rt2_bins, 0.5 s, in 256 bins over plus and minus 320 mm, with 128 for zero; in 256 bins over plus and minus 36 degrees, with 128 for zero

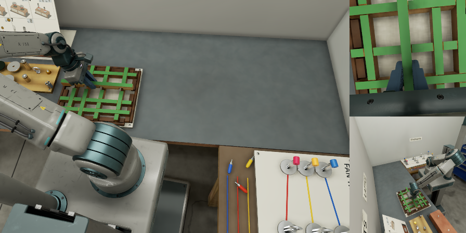R 389 215 910, 3 -32 -95, -99 -10 0, 14. Base. Camera -123 -218 1762, 45 10 -89, 19 -98 -2

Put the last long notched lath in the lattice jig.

0 128 128 126 128 130 130 255 128 128 128
